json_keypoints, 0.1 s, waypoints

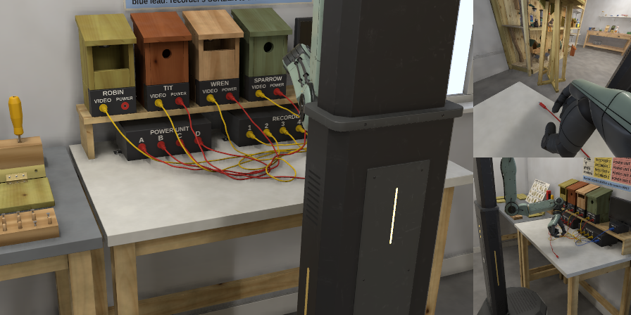R 318 -259 105, 19 -45 -87, -95 -30 -6, 13, tips 22 34 129, 23 79 131, 8 52 89, -13 48 79. Base. Camera -967 624 630, 86 -35 -36, -38 -93 1
{"arm": {"points": [294.6, -204.7, 209.7, 333.5, -254.4, 106.3, 302.3, -264.3, 104.5], "thumb": [21.9, 33.8, 128.7], "index": [23.2, 79.1, 131.0], "middle": [7.7, 52.2, 89.3], "ring": [-13.4, 48.1, 79.3]}, "base": [0.0, 0.0, 0.000]}

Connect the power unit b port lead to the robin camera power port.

{"arm": {"points": [281.6, -212.4, 195.6, 315.5, -266.3, 92.5, 283.2, -273.4, 91.0], "thumb": [22.1, 33.3, 128.5], "index": [23.3, 78.4, 131.0], "middle": [7.8, 52.2, 89.1], "ring": [-13.4, 48.1, 79.4]}, "base": [0.1, 0.0, 0.000]}
